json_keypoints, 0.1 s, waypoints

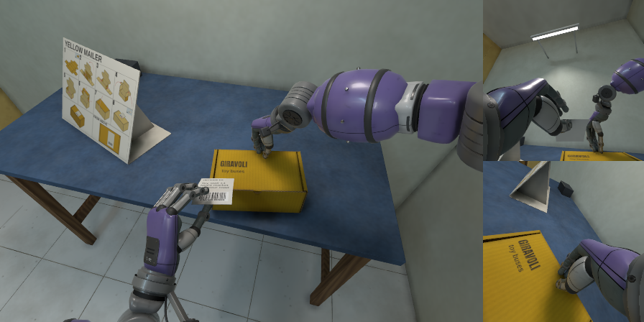R 603 -59 116, -7 -4 -100, 87 49 -8, 10, tips 15 34 125, 21 58 125, 4 60 125, -12 60 122. L 380 71 214, 82 -51 -24, -43 -29 -86, 17, tips 15 -30 124, 21 -63 126, 4 -62 125, -12 -63 121. Base. Head 0 48. Camera 138 0 590, 67 0 -74, 0 -100 0
{"right": {"points": [610.7, -54.5, 235.6, 589.7, -66.4, 117.1, 615.6, -51.9, 114.8], "thumb": [14.8, 34.3, 124.6], "index": [20.8, 58.2, 125.2], "middle": [3.9, 60.0, 125.2], "ring": [-12.5, 60.5, 121.9]}, "left": {"points": [280.9, 132.3, 243.3, 372.0, 65.8, 198.2, 387.8, 76.3, 229.8], "thumb": [15.5, -30.5, 124.1], "index": [21.1, -62.6, 125.7], "middle": [3.8, -62.2, 124.9], "ring": [-12.2, -62.8, 121.4]}, "base": [0.0, 0.0, 0.000], "head": [0.001, 0.836]}

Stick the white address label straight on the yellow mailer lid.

{"right": {"points": [610.8, -55.5, 228.5, 585.5, -69.1, 110.5, 618.9, -50.7, 107.4], "thumb": [15.5, 34.0, 124.6], "index": [21.8, 71.9, 127.2], "middle": [4.3, 63.0, 126.8]}, "left": {"points": [281.8, 134.2, 244.2, 372.8, 67.3, 199.8, 388.4, 77.8, 230.5], "thumb": [15.8, -30.4, 124.1], "index": [21.0, -61.8, 124.7], "middle": [3.8, -61.3, 124.8], "ring": [-12.1, -62.9, 121.4]}, "base": [0.1, 0.1, 0.000], "head": [0.011, 0.834]}
